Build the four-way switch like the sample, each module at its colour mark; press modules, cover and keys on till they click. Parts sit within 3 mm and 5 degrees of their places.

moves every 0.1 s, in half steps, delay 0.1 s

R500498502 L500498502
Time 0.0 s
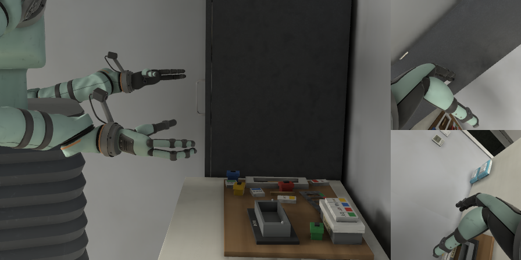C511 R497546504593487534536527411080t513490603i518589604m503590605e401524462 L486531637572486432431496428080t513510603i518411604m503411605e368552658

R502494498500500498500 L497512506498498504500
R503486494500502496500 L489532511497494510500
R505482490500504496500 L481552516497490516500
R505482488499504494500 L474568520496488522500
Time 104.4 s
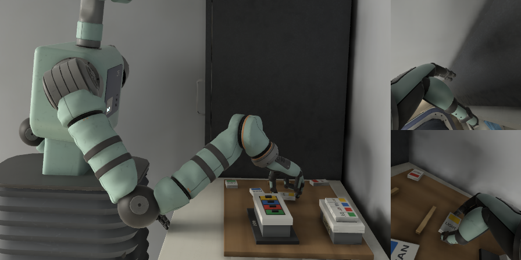C511 R559594569506594534598500483025t513512604i512563605m505537554e475591533 L478650666559551438466446423080t513510603i518411604m503411605e381578667

R464446433500488500500
R458458416500484500500e476486443
R456470413498482501500e468488442
R457480419499484503500e465488444
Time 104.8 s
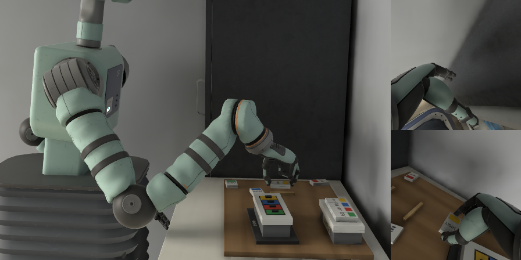C511 R551583553503594534600499493026t512512604i512563605m505538552e470587520 L478650666559551438466446423080t513510603i518411604m503411605e381578667

R467486438501488502500
R477490455500490500500
R486498476
R493502490
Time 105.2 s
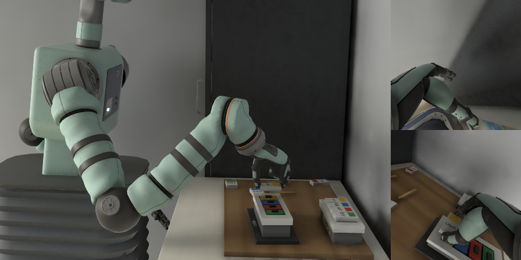C511 R545581541500594534600499502026t512512604i512563605m505538552e465586513 L478650666559551438466446423080t513510603i518411604m503411605e381578667

hold
R498498501
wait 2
R499500503499502498500
R499502503
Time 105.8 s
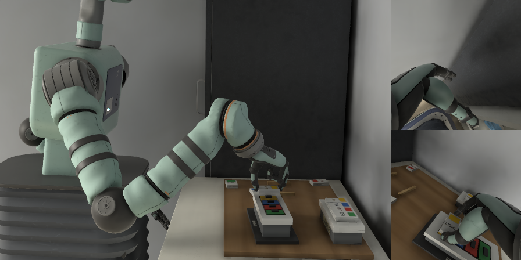C511 R544582540500594534600500502026t512512604i512563605m505538552e464586513 L478650666559551438466446423080t513510603i518411604m503411605e381578667

R498504501499502498500
R498506501
R498506501
R499506503
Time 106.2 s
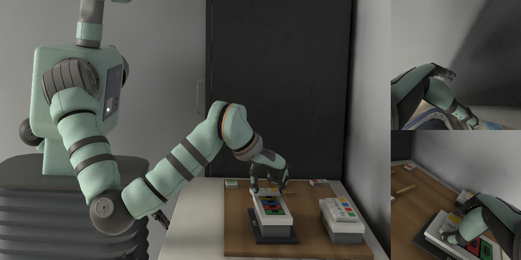C511 R545583540501594533600498500026t512512604i512563605m505538552e463587514 L478650666559551438466446423080t513510603i518411604m503411605e381578667

R499508503
R498508501
R498508501
R498508501
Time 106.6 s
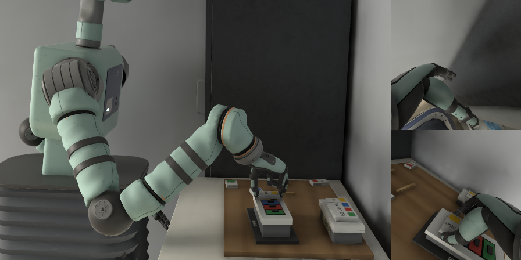C511 R545585540501594534600498500025t512512604i512563605m505538552e462588515 L478650666559551438466446423080t513510603i518411604m503411605e381578667

R498508501500500500500
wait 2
R498502501t499510499i502489499
R498498501t499500500i500499500e501504506
R498496501t500499500i500501500
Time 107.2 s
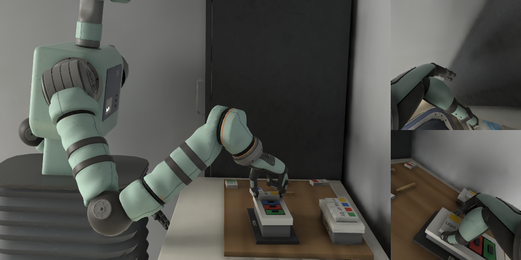C511 R544585540501594534600498500026t513512604i512564605m505538552e462588515 L478650666559551438466446423080t513510603i518411604m503411605e381578667

R498494501t500498500i500501500
R498484501t500498500i500502500
R499474507500494500500t500498500i500502500
R499478525500474500500t500493500i500509500m500499504
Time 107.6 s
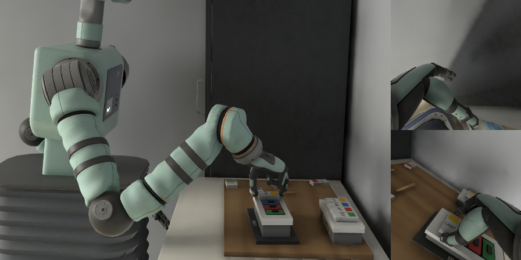C511 R544584540501594534600498501030t512509604i512566605m505538552e464587514 L478650666559551438466446423080t513510603i518411604m503411605e381578667

R499486543500454500500t500489500i500513500m500498506
R499494552500446500500t500491500i501511500m500499507e533486508
R500498554500444500500t500495500m500500505e539488516
R501500555500442500500m500500504e541484515
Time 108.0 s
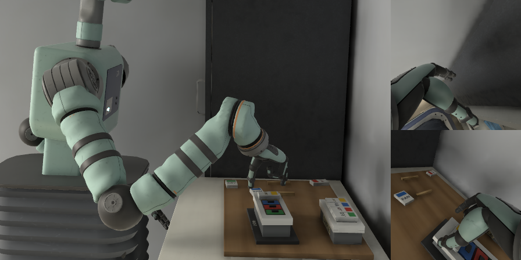C511 R544582547492594532596499529043t512501604i512577606m505536558e469584514 L478650666559551438466446423080t513510603i518411604m503411605e381578667

R501500555500442500500e542482517
R500500554500444500500m500500502e544480520
R498502555500444500500e545480522
R498502555500444500500e547478526
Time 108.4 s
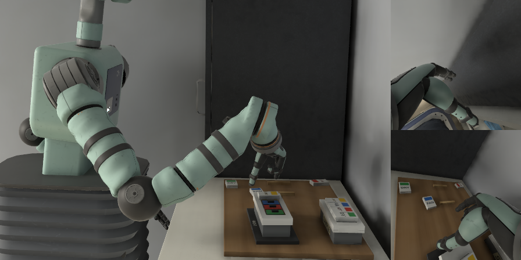C511 R544583559478594525574499567046t512499604i513579605m505536562e478581518 L478650666559551438466446423080t513510603i518411604m503411605e381578667

R498502555499444498500e547476530
R498504555499444498500e547474535
R498504555500444500500e548472536
R498506555500444500500e548472541
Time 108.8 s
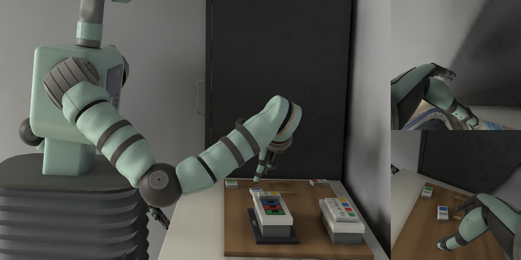C511 R544584572469594512534499594046t512499604i513579605m505536562e491574527 L478650666559551438466446423080t513510603i518411604m503411605e381578667

R498506553499446498500e543472545
R498506544499454498500
R497506535500464500500
R496504522500478500500
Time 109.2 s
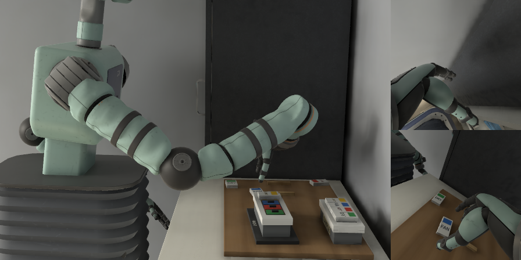C511 R544586581467595500499499600046t512499604i513579605m505536562e497569534 L478650666559551438466446423080t513510603i518411604m503411605e381578667

R497502513499490498500
R497500504499496498500
R498498501
hold
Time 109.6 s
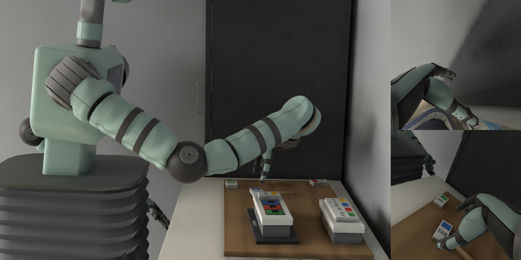C511 R544588584468595496488500599046t512499604i513579605m505536562e499567537 L478650666559551438466446423080t513510603i518411604m503411605e381578667

hold
hold
hold
R497498499
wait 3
R497510499t500505500i500496500
R495524498500502500500
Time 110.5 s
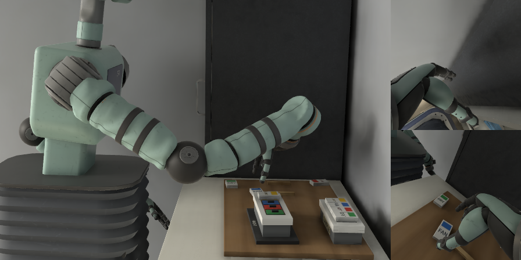C511 R544588584468595496488500599046t512499604i513579605m505536562e499568537 L478650666559551438466446423080t513510603i518411604m503411605e381578667

R495530498500504500500t500505500i500496500
R496528500t500504500i500496500
R496524502t500504500i500496500
R498518501t500504500i500496500
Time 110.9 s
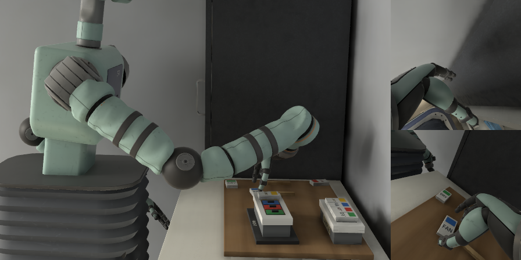C511 R543594584468595497490500599038t513504604i513574605m505536562e497571538 L478650666559551438466446423080t513510603i518411604m503411605e381578667

R498510501t500504500i500496500
R498506501t500503500i500496500
Rt500504500i500495500e497506508
Rt500504500i500495500
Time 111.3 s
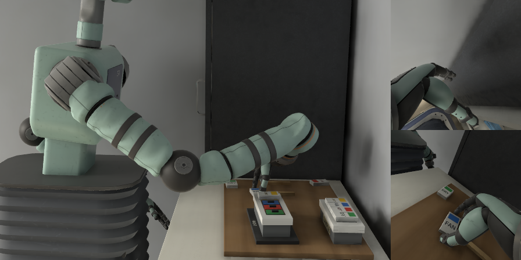C511 R543598584468595497490500599031t513509604i513569605m505536562e496573539 L478650666559551438466446423080t513510603i518411604m503411605e381578667

Rt500504500i500495500
Rt500504500i500495500
hold
Rt501511499i501490498m500500498
Rt501518497i502483496m500500497
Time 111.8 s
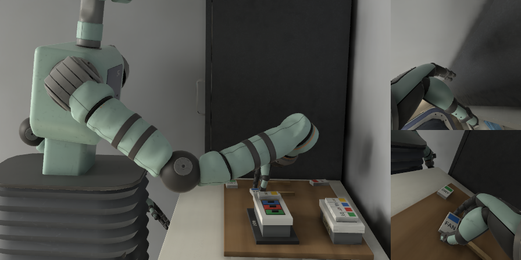C511 R543598584468595497490500600027t513511605i513564606m505536562e496573540 L478650666559551438466446423080t513510603i518411604m503411605e381578667

Rt501520497i502482496
R497496499t500512498i501490498m500500497
R497484499500502500500t500508499i501494499m500500497
R498470496500506500500
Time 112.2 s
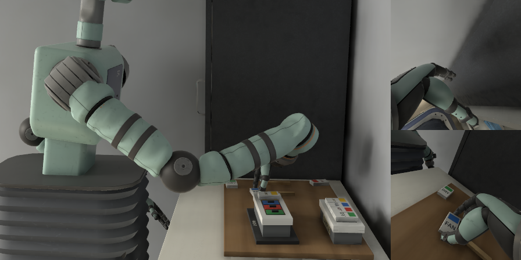C511 R543597584468595497490500600025t512512604i513563605m505536559e496573540 L478650666559551438466446423080t513510603i518411604m503411605e381578667

R500456478500520500500m500500497
R499450458500538500500
R498456443502550499500t501509499i501491499m500500497e468512446
R499464436502556499500t501511499i501489498e460518448
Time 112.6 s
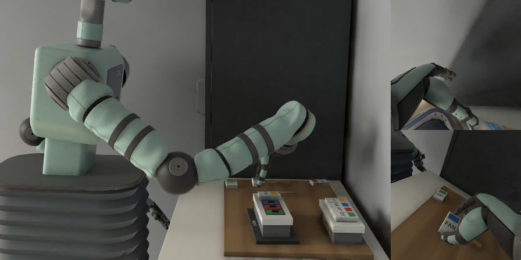C511 R543588578468595503511500599026t512512604i513564605m505536555e494572532 L478650666559551438466446423080t513510603i518411604m503411605e381578667

R501472435501558502500t501513499i501487498m500501498e457518450
R499476436501558502500t501515498i501486497e457516455
R499480436500558500500t501517497i501484496m500501499e454516458
R500482437498560501500t502519497i502482496e454516463
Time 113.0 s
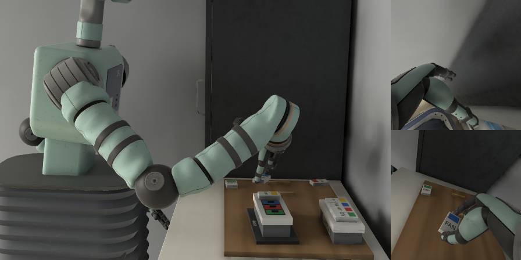C511 R544583563473595518553499585026t513512605i513563605m505537553e485576521 L478650666559551438466446423080t513510603i518411604m503411605e381578667

R498486438498558501500e457514468
R497486437500558500500e456514471
R497488437500558500500e456512475
R498490438498558501500e460510478
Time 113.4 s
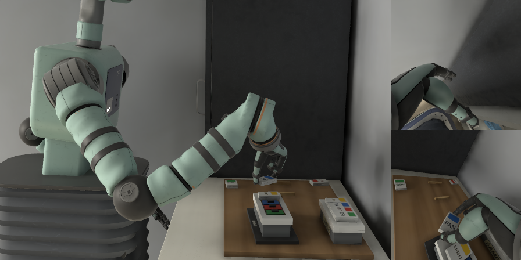C511 R544580548484594529587500549025t513512605i513563605m505538553e473580512 L478650666559551438466446423080t513510603i518411604m503411605e381578667

R499494440498558501500t501515497i501485497e461510481
R499496440500556500500t501513498i501487498e464510487
R499500449499548498500t501516497i501485497e469510491
R496504462497538499500t501518497i501483496e476510497
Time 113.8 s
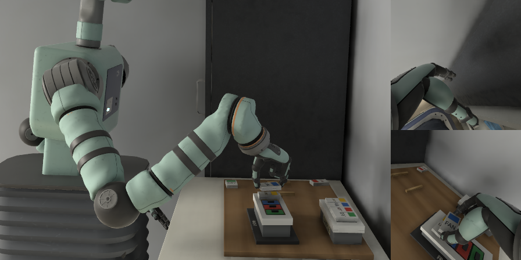C511 R545579536496594533599500513026t513512605i513564605m505538553e466582510 L478650666559551438466446423080t513510603i518411604m503411605e381578667

R496506479498522501500t501515498i501485497
R499508494t500509499i501491499
R500504500500502500500t500507499i501493499
hold
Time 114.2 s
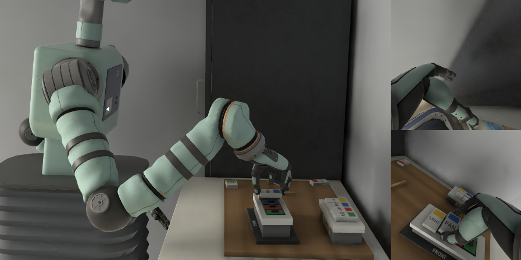C511 R545582532500595532600500499026t513512605i512564605m505538553e463584510 L478650666559551438466446423080t513510603i518411604m503411605e381578667

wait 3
R499496503
R500496504
hold
hold
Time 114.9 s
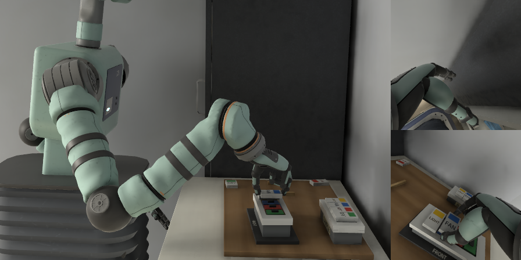C511 R545582532500595532600500499026t513512604i512564605m505538553e463584510 L478650666559551438466446423080t513510603i518411604m503411605e381578667

hold
R496498502499498498500
R496502502498496496500
R497504504
R497506504
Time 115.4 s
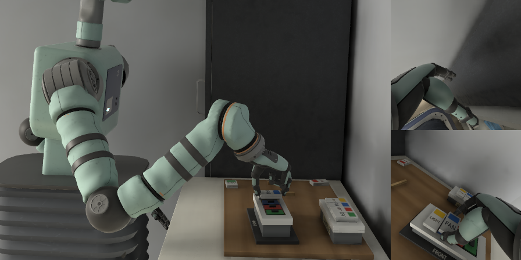C511 R545582532501595532600499500026t513512604i512564605m505538553e462584510 L478650666559551438466446423080t513510603i518411604m503411605e381578667

R498506501
R498506501499500498500
R499508503
R499508503
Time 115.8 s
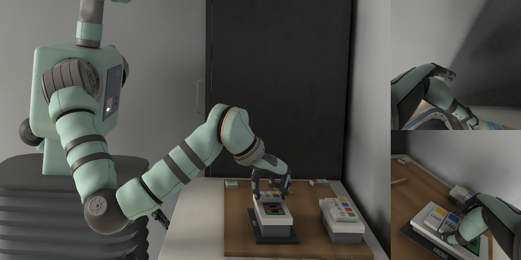C511 R544585532502595531600498501026t513512604i512564605m505538553e461586511 L478650666559551438466446423080t513510603i518411604m503411605e381578667

R498506501
R498506501t500510499i502491499
Rt500511499i502488498
Rt500513498i502486497
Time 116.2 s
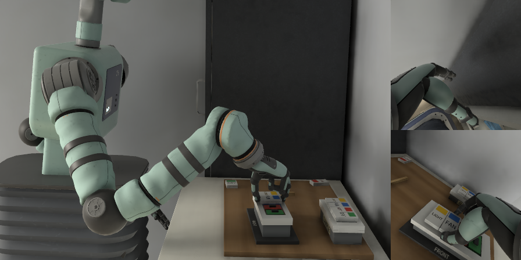C511 R544585532502595531600498501026t513512604i513564605m505538553e461586512 L478650666559551438466446423080t513510603i518411604m503411605e381578667

R501506502t499515498i501484497
Rt500517497i502483496
Rt500518497i502482496
R500508500
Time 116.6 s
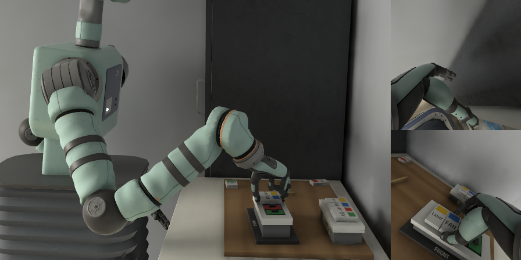C511 R544586532502595531600498501025t513512604i514563605m505538553e461586512 L478650666559551438466446423080t513510603i518411604m503411605e381578667

R501510502i501482496
R501512502
R501514502
hold
R501514502
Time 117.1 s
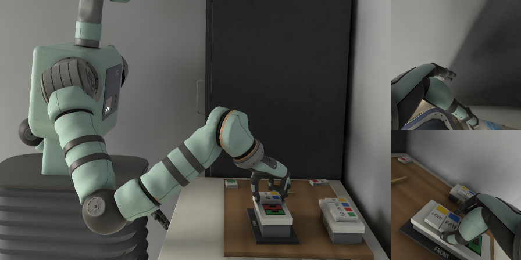C511 R544586532501595531600498501025t514513604i513563605m505538553e461586512 L478650666559551438466446423080t513510603i518411604m503411605e381578667

hold
hold
R499506503t500509499i501491499
R498498501500500500500t499500500i500499500
R498496501t500499500i500501500
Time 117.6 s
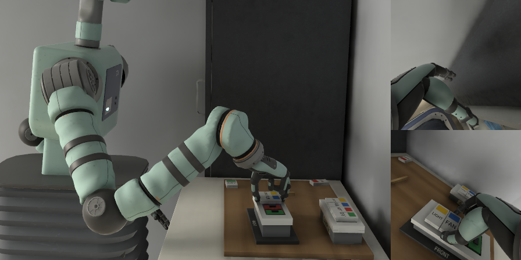C511 R544586532501595531600499501026t514512604i513565605m505538553e461586511 L478650666559551438466446423080t513510603i518411604m503411605e381578667

Rt500498500i500501500
Rt500498500i500502500
R499494503t500497500i500502500e504504507
R499490503t500495500i500506500m500499503
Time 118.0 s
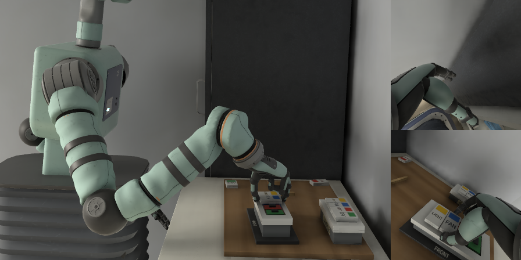C511 R544585532501595531600499501029t513510604i513567605m505538553e461586511 L478650666559551438466446423080t513510603i518411604m503411605e381578667

R498488501t500497500m500499506
R498484501m500498506
R498484501m500500505
R498488501m500500504
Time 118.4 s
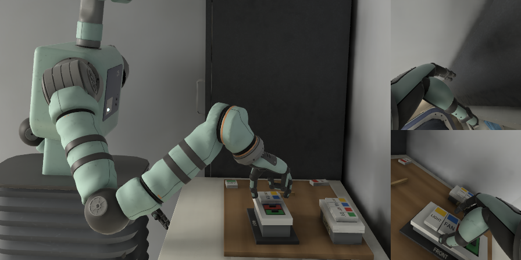C511 R544583532501595531600499501034t513507604i513572605m505536559e462585510 L478650666559551438466446423080t513510603i518411604m503411605e381578667

hold
R499496503
hold
Rt500504500i500497500
Rt500509500i500491500
Rt499513500i499488500
